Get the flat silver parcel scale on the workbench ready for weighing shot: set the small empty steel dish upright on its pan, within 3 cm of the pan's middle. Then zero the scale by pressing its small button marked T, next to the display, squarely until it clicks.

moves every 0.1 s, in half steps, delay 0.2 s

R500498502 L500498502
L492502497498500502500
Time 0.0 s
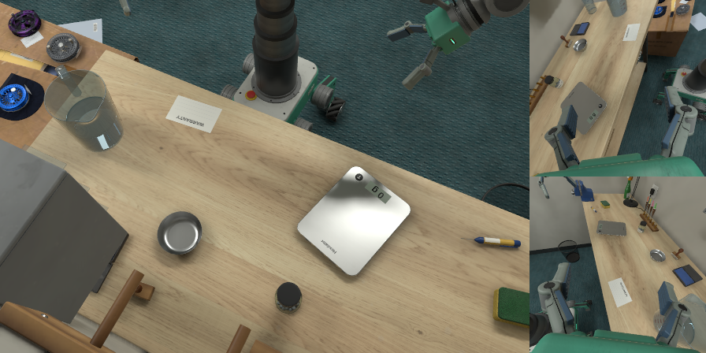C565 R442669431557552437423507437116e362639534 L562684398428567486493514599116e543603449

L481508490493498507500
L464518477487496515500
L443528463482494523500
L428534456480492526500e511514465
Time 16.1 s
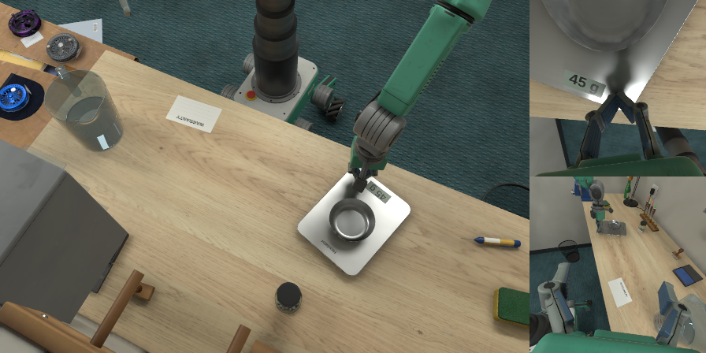C565 R442669430557552437423507437116e362638534 L550737361500600499401500513000e588629415

L501454510466500503540
L501454512463500505540
L501456516463500505540
L500458518463500505540
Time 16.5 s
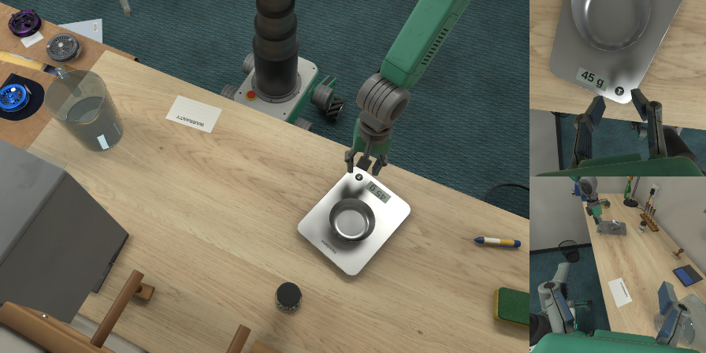C565 R442669431557552437423507437116e362639534 L550729362497597475401500513045e586617427

L500460520466500503540
L500464524468500503531
L500466526467500505500e294480561
L500464526467500505500e311510550
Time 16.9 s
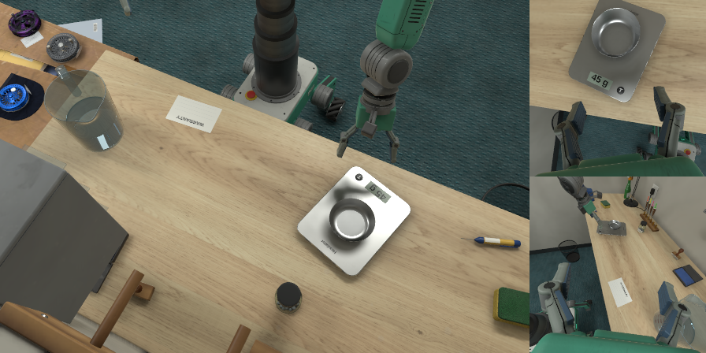C565 R442669431557552437423507437116e362639534 L551721366494587451401500513116e560604442

L500470518472500504500e369520533
L501480512480502502500e424520518
L503490506490500501500e465512507
Le488504499
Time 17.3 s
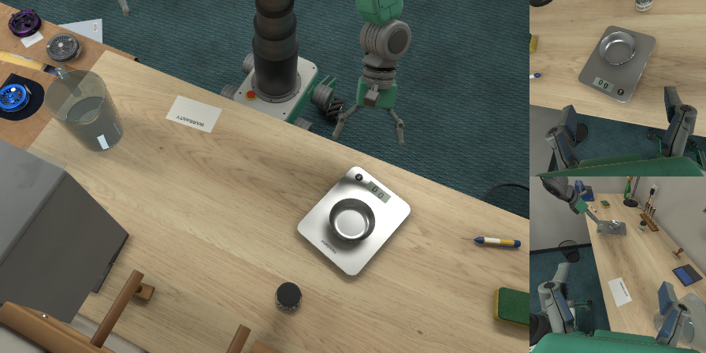C565 R442669431557552437423507437116e362639534 L551715370491575435401500513116e531606450

hold
hold
L502498500
hold
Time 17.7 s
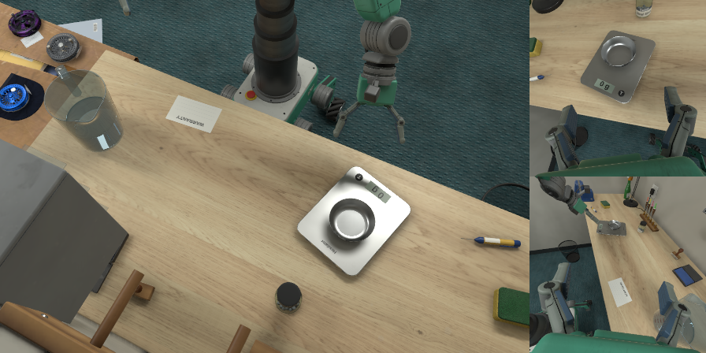C565 R442669431557552437423507437116e362638534 L551715370491575434401500513116e530607450

hold
L504498500
hold
hold
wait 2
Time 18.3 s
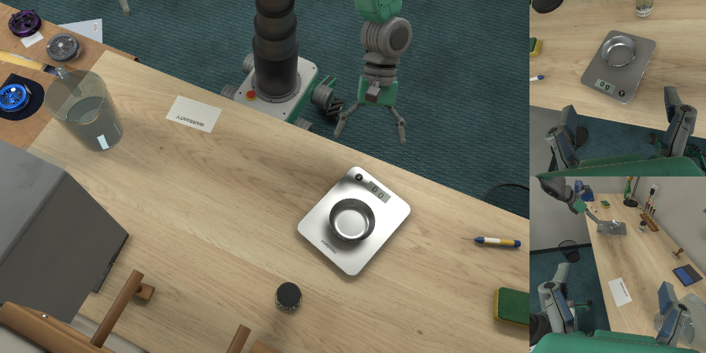C565 R442669431557552437423507437116e362638534 L551715370491575434401500513116e530607450

hold
hold
hold
hold
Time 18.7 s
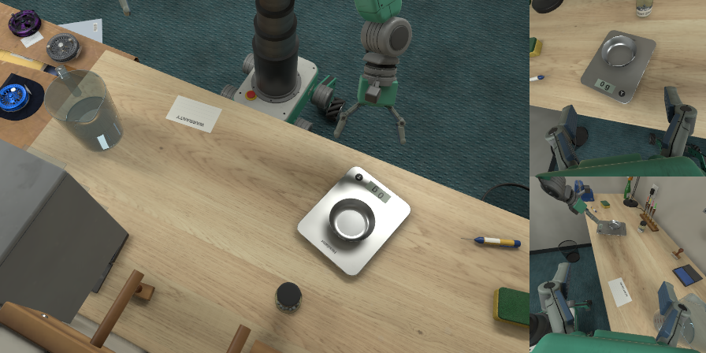C565 R442669431557552437423507437116e362638534 L551715370491575434401500513116e530607450

hold
hold
hold
hold
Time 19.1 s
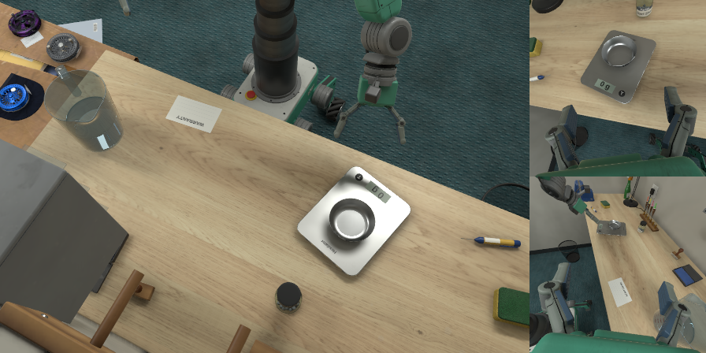C565 R442669431557552437423507437116e362638534 L551715370491575434401500513116e530607450

done
